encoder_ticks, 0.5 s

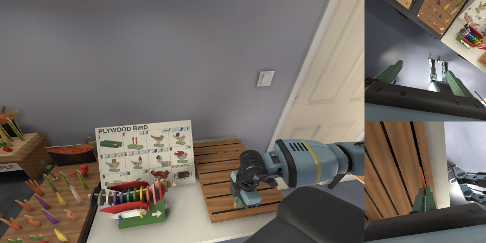R joints 85 82 -97 129 -111 70 -21, 305 -373 45, 0 0 -100, -95 31 0, 5. L joints 7 132 38 111 137 -94 41, 344 304 460, 0 0 -100, 0 -100 0, 110. Torso joints 478. Base. Head -28 32. Camera 142 -43 600, 74 -40 -53, -48 -88 0
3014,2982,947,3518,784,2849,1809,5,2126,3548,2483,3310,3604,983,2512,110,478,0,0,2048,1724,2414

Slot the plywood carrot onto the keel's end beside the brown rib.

3126,2900,950,3543,858,2943,1673,0,2128,3548,2483,3310,3604,982,2513,110,477,0,0,2048,1725,2414
